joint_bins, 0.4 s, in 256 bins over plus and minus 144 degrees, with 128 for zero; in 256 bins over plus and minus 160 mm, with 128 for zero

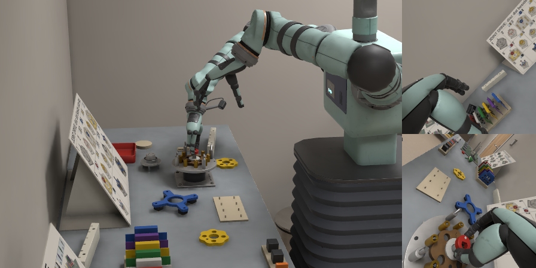R joints 63 76 -83 103 121 -37 -37, 443 -251 105, 0 0 -100, 38 92 0, 12, tips 13 22 104, 13 57 105, 6 37 58. L joints 100 88 -70 126 111 -92 91, 437 239 404, 0 0 -100, -100 0 0, 81, tips 13 10 103, 18 -89 104, 3 -90 105. Torso joints 304. Base. Camera 643 1691 859, -11 -93 -34, -99 11 0

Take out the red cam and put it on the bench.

132 130 127 130 130 127 129 0 128 128 128 128 128 128 128 128 127 128 128 128 128 128 128 128 255 128 128 128 128 128 128 128 128 128 129 128 128 128
